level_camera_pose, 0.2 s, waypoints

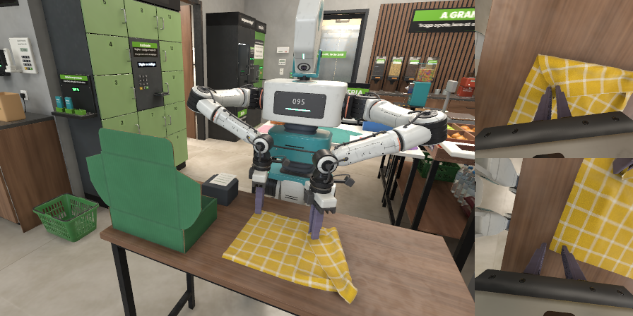R 97 537 854, 0 100 0, -23 0 -97, 40. L 265 538 700, 1 100 0, 14 0 -99, 11. Base. Camera 558, 1 36 93, 100 -2 0
R524634464500600500477500403040 L566634425501600500514500401011 B500500500

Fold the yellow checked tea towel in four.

R524634463500600500476500403040 L567632425501600500514500401005
